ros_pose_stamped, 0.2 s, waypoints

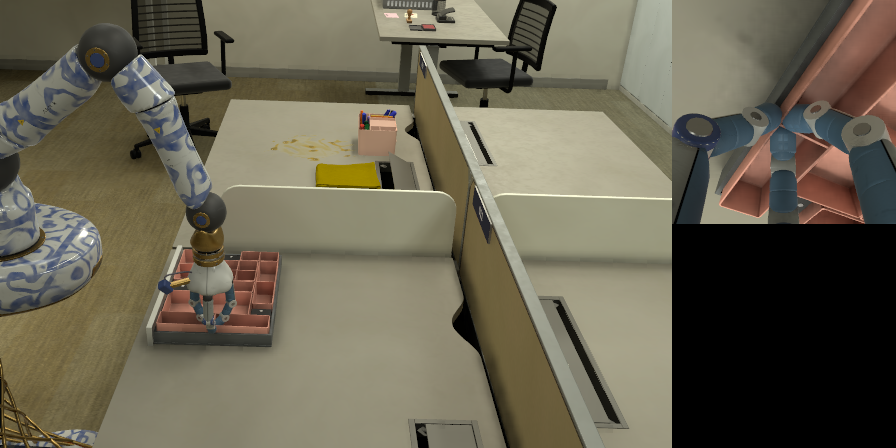R 471 -24 797, 0 2 -100, -6 100 2, 1, tips 0 -10 146, 7 4 144, -7 3 145. Base. Camera 740 -1261 1664, -2 89 -45, 100 4 4
pose: {position: {x: 0.4706, y: -0.0241, z: 0.7969}, orientation: {x: -0.031, y: 0.999, z: 0.009, w: 0.002}}
gripper: {position: 0.0011}
thumb: {thumb_x: 0.0000, thumb_y: -0.0102, thumb_z: 0.1456}
index: {index_x: 0.0069, index_y: 0.0035, index_z: 0.1445}
middle: {middle_x: -0.0070, middle_y: 0.0033, middle_z: 0.1448}
base: {forward: 0.0000, left: 0.0000, turn_left: 0.000}

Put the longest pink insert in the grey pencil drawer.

pose: {position: {x: 0.4707, y: -0.0240, z: 0.7926}, orientation: {x: -0.031, y: 0.999, z: 0.009, w: 0.002}}
gripper: {position: 0.0002}
thumb: {thumb_x: 0.0000, thumb_y: -0.0009, thumb_z: 0.1406}
index: {index_x: -0.0021, index_y: -0.0040, index_z: 0.1378}
middle: {middle_x: 0.0022, middle_y: -0.0033, middle_z: 0.1388}
base: {forward: -0.0002, left: 0.0001, turn_left: 0.000}
